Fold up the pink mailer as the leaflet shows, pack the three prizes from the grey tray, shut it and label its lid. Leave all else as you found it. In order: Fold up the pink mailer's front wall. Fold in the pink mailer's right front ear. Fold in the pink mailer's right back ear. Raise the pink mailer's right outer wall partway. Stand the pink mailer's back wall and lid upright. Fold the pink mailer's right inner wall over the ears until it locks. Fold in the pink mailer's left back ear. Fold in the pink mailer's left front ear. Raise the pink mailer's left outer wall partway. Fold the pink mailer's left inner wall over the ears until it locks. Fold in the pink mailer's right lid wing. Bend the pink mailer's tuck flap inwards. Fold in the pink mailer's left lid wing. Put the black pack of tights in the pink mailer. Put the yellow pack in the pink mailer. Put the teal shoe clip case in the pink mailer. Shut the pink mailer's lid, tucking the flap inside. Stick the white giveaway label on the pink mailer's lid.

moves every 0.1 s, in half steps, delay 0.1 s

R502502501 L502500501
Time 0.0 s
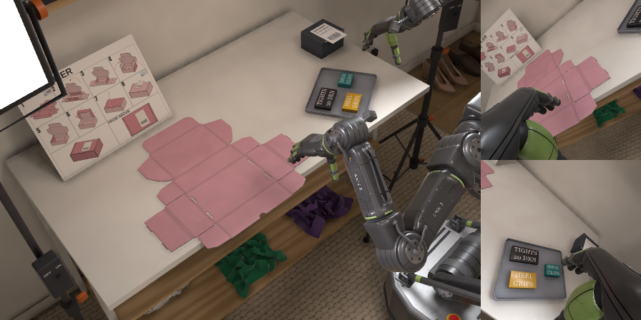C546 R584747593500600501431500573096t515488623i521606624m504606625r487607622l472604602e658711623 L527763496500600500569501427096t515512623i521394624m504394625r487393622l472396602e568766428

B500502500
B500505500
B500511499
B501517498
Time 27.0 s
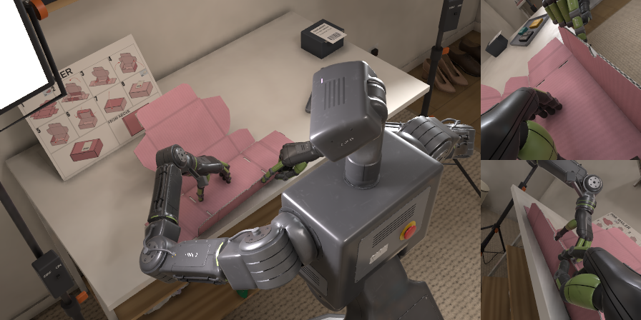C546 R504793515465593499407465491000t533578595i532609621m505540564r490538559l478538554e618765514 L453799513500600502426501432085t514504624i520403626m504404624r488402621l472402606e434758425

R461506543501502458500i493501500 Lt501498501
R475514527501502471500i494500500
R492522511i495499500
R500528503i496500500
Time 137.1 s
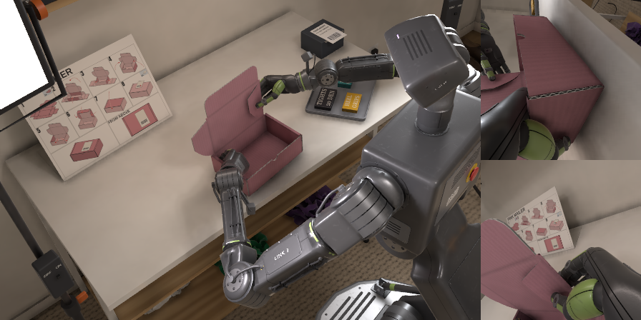C546 R489765566431537438433500574004t515539623i521558625m504559624r487559622l472558610e614747575 L462796526445567550433501426004t513465623i520446624m505445623r488444621l472446609e481768412

R505502504t501499500i500502500m500502500r500502499l500502500
R506502502t501495500i500506500m500506500r500505499l499507500
R506502502t501492500i500508500m500507500r501507500l499509500
R505502504t501491500i500508500m500506500r501507500l501508500
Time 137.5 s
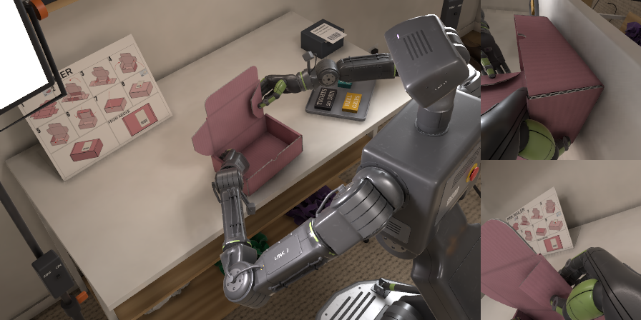C546 R490765566431537438433500574015t514533624i521564625m504564625r487563621l472564610e615746575 L462796526445567550433501426004t513465623i520446624m505445623r488444621l472446609e481768412

R504502501t501490500i500504500m500504500r500505501l501506499
R506502502t501489500i500504500m500504500r500505501l501506500
R508504503t501490500l500504500e506488505
R508504506t501491500i500504500m500505500r500505500l500505500e506488505
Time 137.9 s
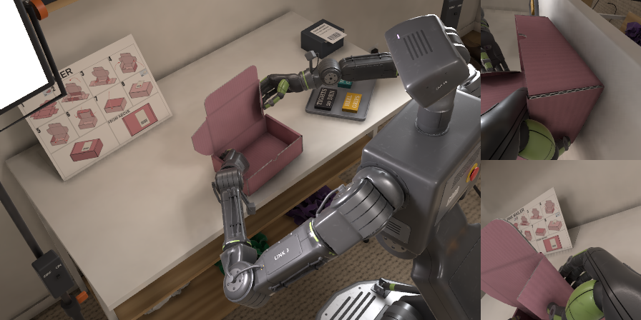C546 R492765566431537438433500574032t515522624i521570625m504569625r487570622l473572609e616746576 L462796526445567550433501426004t513465623i520446624m505445623r488444621l472446609e481768412

R508504506i500503501
R508504506t501494501i500504501m500505501r500504500l500504500
R510504507r500503500
R512502511t500498501i500504500m500504501r500504500l500504500
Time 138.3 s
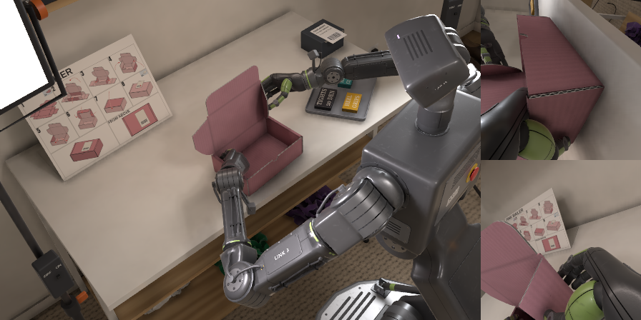C546 R494765568431537438433500574046t516513624i521574626m504575625r487575622l473577609e618744576 L462796526445567550433500426004t512465623i520446624m505445623r488444621l472445609e481768412

R512502514t499502500m500503500
R512504517t499501500i500505500m500504500r500504500l500505500
R519506529t499501500r500503500
R524504545r500503500
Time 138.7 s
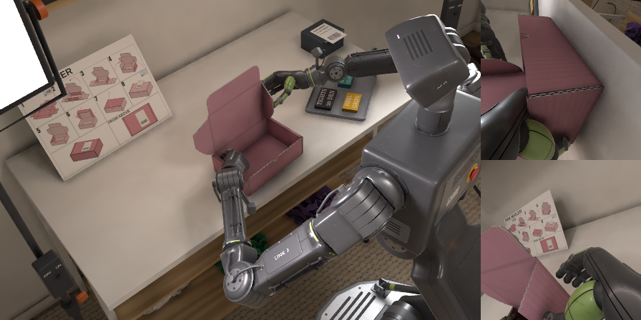C546 R497765571431537438433500574052t515512624i521579626m504579626r487579622l473582609e621742577 L462796526445567549433500426004t512465623i520446624m505445623r488444621l472445609e481768412

R521504565
R513504577
R505502551
hold
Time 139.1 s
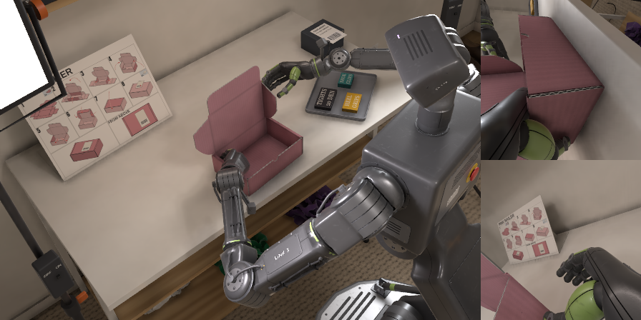C546 R501765584431537438433500574053t515512625i521581626m504581626r487582622l473584609e623747575 L462796526445567549433500426004t512465623i520447624m505445623r488444621l472445609e481768412

hold
hold
hold
R512460484512498487500t500506500i500494500m500493500r500494500l500495500
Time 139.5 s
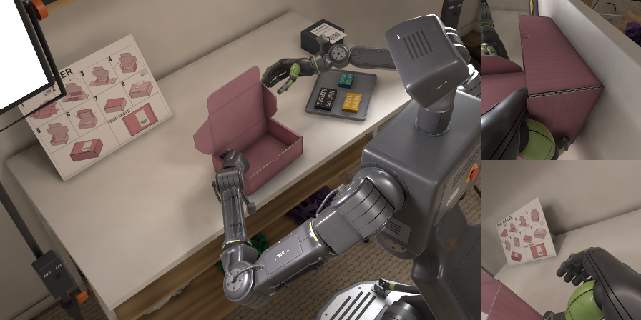C546 R501765586431537438433500574053t515512625i521581626m504581626r487582622l473584609e622748574 L462796526445567549433500426004t512465623i520446624m505445623r488444621l472445609e481768412

R528420469525496473500t500503500i500499500m500499500r500493500l500493500
R539404464531498468500t501512498i500494499m501496499r500493500l500493500
R537408463529498467500t500504500i500494500m500494500r500495500
R535408463528498469500t500504500i500495500m500495500r500495500l500496500e504430508
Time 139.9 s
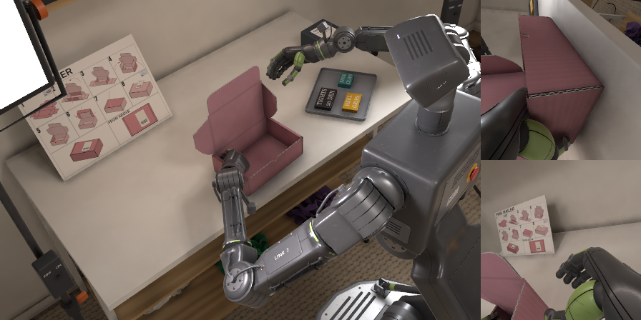C546 R507752581440556444431499573045t515518624i521578626m504577626r487575622l473577609e627731579 L462796526445567549433500426004t512465623i520446624m505445623r488444621l472445609e481768412

R526414462528496469500t500502501i500495500m500495500r500496500l500496500
R477436458527498470500t500503500m500497500
R421460452524498471500t501509498i500494499m500496499
R394472449524498471500t500501500i500499500m500499500
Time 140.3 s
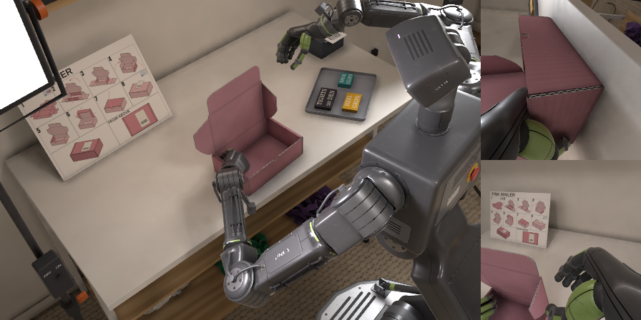C546 R511734573455579458431499572033t515523625i521571625m504571625r487570622l473573609e623718581 L462796526445567549433500426004t512465623i520446624m505445623r488444621l472445609e481768412

R393474450526498472500t500507498i500496499m500498499e347442481
R397474448526498472500t499497501i500501500m500501500e351434462
R401480452526500472500
R415508457522500477500
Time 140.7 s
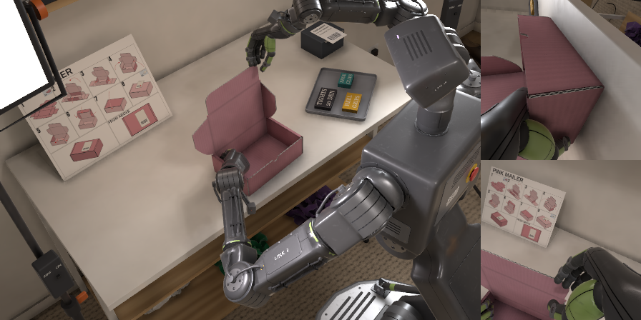C546 R490728563475593475430501572024t515528623i521567625m504568625r487570622l473572609e589706577 L462796526445567549433500426004t512465623i520446624m505445623r488444621l472445609e481768412

R433536466518500483500
R463556483509500492500
R488560493t500505500i500497500m500496500r500495500l500496500
R500540500
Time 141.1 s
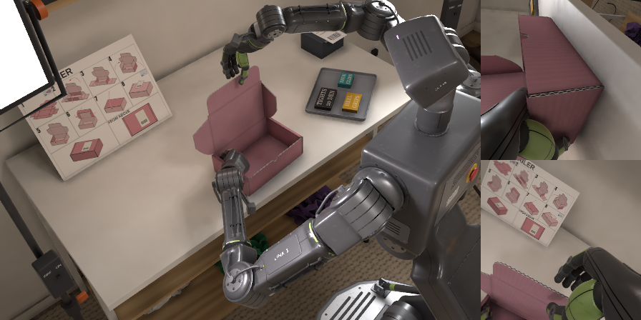C546 R476734557488599487431501572030t515524624i521569625m504570625r487570622l473572609e570702567 L462796526445567550433500426004t512465623i520446624m505445623r488444621l472445609e481768412

Rt500505500i500497500m500496500r500494500l500495500
R500504500500500500500t500505500i500497500m500496500r500494500l500495500
Rt500504500i500497500m500496500r500494500l500495500
Rt500504500i500497500m500496500r500494500l500495500
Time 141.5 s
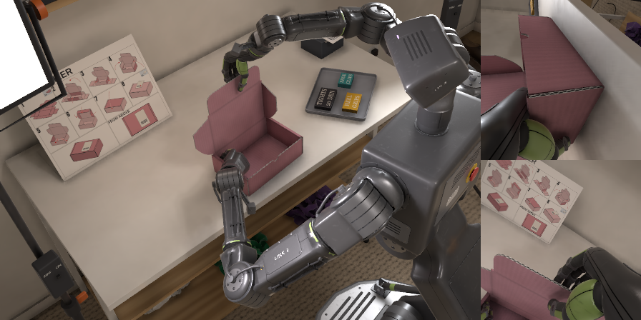C546 R476738557488598487431501572019t515530624i521565625m504565625r487563622l473567609e570705568 L462796526445567549433500426004t512465623i520446624m505445623r488444621l472445609e481768412

Rt500505500i500497500m500495500r500494500l500495500
Ri500497500m500495500r500494500l500495500
Rt500505500i500496500m500495500r500494500l500495500
Rt500505500i500496500m500495500l500495500
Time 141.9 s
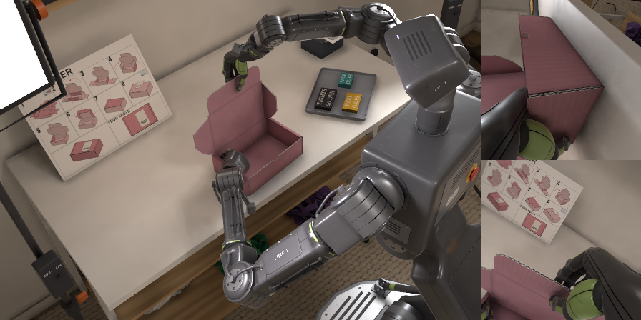C546 R476739557488598487430501572009t515536625i521561625m504559625r487555622l473560609e570705568 L462796526445567549433500426004t512465623i520446624m505445623r488444621l472445609e481768412

Rt500505500i500496500m500495500l500494500
Rt500500499i500496500m500495500r500499499
R499502502i500496500
Ri500496500m500500499
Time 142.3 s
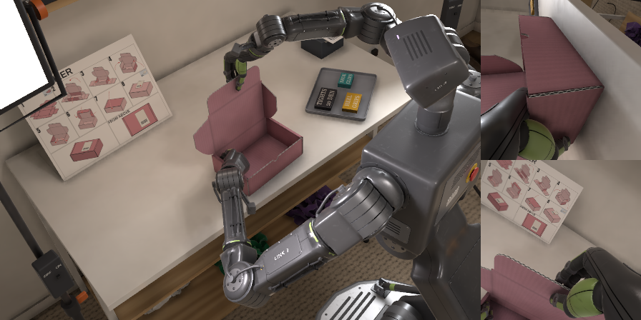C546 R476738557488598487430501572002t515538625i521556625m504553626r487553622l473553610e570705568 L462796526445567549433500426004t512465623i520446624m505445623r488444621l472445609e481768412

Rt500501500i500496501m500501500
Rt501506498i500499499m500498499l500497500
R500502500t502517494i499494496m501494498r501498499
Rt503526489i499489494m501492497r501496499
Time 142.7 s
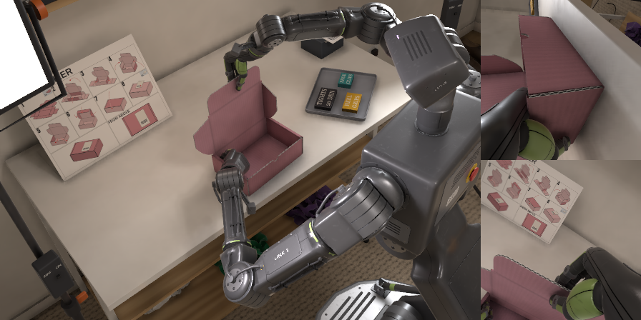C546 R476738557488598487430501572001t515537624i521552626m504553625r487552622l473552610e570705568 L462796526445567549433500426004t512465623i520446624m505445623r488444621l472445609e481768412

R500502500503500502500t503527487i499489494m501492496r501496498l500497499
R508502493516500515500t503526488i499489495
R515504486530502530500m500492496l501498499e535500521
R518506483535502536500
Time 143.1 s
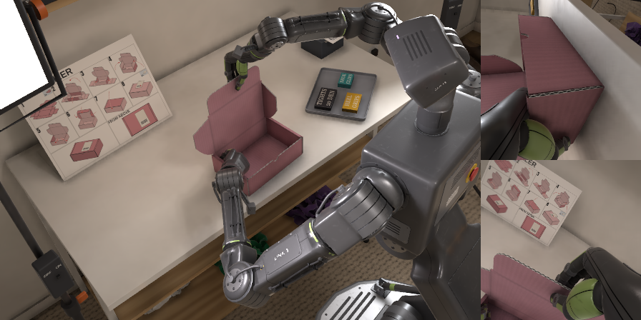C546 R476739556484598492430494571000t515539624i521551624m505551625r488552621l472551610e572705569 L462796526445567550433500426004t512465623i520446624m505445623r488444621l472445609e481768412

R518510483537502537500l502497499
R515514484538502536500
R515518484538502536500
R514522485538502536500t502525489l502494498e496530499
